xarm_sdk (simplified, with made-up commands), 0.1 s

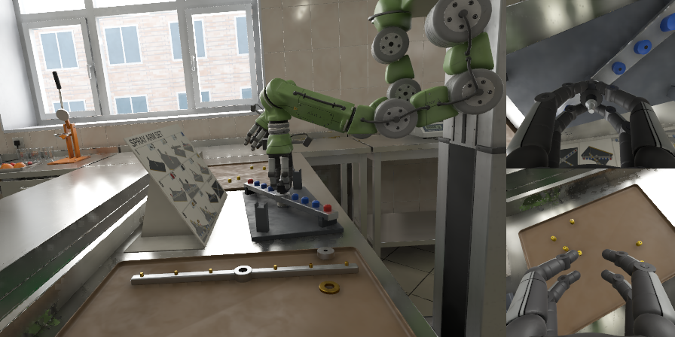R 577 -351 147, 56 -23 -79, -39 -92 0, 34, tips 18 -25 147, 18 25 147, -18 25 147, -18 -25 147. L 489 77 80, 0 0 -100, 25 97 0, 10, tips 19 14 145, 18 -12 145, -18 -11 144, -18 12 145. Base. Camera 537 1016 327, 3 -98 -20, -100 -2 -7
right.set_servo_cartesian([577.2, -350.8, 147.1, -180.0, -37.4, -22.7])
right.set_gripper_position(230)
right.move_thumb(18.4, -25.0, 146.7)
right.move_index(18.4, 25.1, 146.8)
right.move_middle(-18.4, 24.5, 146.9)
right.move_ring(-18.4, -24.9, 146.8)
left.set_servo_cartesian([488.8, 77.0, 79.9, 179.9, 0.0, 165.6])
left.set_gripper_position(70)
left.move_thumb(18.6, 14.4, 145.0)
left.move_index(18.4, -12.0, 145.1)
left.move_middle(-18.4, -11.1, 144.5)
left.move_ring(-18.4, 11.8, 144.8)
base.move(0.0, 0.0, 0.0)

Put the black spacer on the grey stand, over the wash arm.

right.set_servo_cartesian([576.7, -350.8, 147.4, -180.0, -37.5, -22.7])
right.set_gripper_position(229)
right.move_thumb(18.4, -25.5, 146.7)
right.move_index(18.4, 25.0, 146.9)
right.move_middle(-18.4, 24.6, 146.9)
right.move_ring(-18.4, -25.0, 146.8)
left.set_servo_cartesian([487.9, 76.5, 74.3, 180.0, 0.1, 165.6])
left.set_gripper_position(0)
left.move_thumb(18.6, 8.6, 142.9)
left.move_index(18.4, -4.0, 141.1)
left.move_middle(-18.4, -4.1, 141.5)
left.move_ring(-18.4, 2.8, 140.8)
base.move(0.0, 0.1, 0.0)
